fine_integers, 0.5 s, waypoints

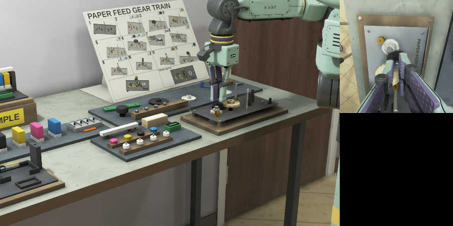R 563 72 79, 0 0 -100, 100 3 0, 8. Base. Camera -505 1156 570, 72 -61 -34, -64 -77 1
56254,7213,7890,-21901,-22513,64,752,0,0,0

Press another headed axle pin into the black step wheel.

56258,7220,6811,-21893,-22515,77,0,4,0,0
